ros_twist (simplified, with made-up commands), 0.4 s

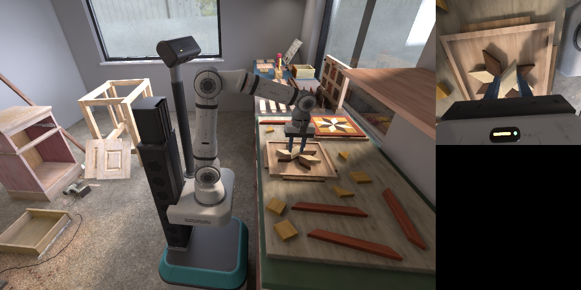R 448 70 101, 1 0 -100, -100 1 -1, 37. Base. Camera 247 -729 630, -15 83 -54, 99 14 -5

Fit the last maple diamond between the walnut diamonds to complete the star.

twist: {linear: {x: -0.005, y: -0.055, z: -0.015}, angular: {x: 0.00, y: 0.00, z: 0.04}}
gripper: {position: 0.000}
cmd_vel: {linear: {x: 0.000, y: 0.000}, angular: {z: 0.000}}
